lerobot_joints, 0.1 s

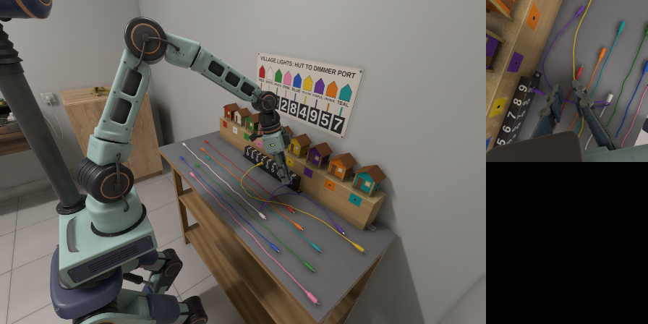R joints -19 26 -36 102 3 40 37, 562 -148 125, 22 -27 -94, -77 -64 1, 21. Torso joints 281. Base. Camera 51 -600 598, 49 69 -53, 82 -57 2
{"j1.pos": -19.4, "j2.pos": 26.0, "j3.pos": -35.8, "j4.pos": 102.1, "j5.pos": 2.8, "j6.pos": 40.4, "j7.pos": 36.6, "grip.pos": 15, "t1.pos": 281.1, "forward.pos": 0.0, "left.pos": 0.0, "turn_left.pos": 0.0}

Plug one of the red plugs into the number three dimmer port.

{"j1.pos": -20.0, "j2.pos": 29.0, "j3.pos": -38.4, "j4.pos": 99.8, "j5.pos": 3.6, "j6.pos": 42.7, "j7.pos": 43.9, "grip.pos": 15, "t1.pos": 281.1, "forward.pos": -0.1, "left.pos": 0.0, "turn_left.pos": 0.0}
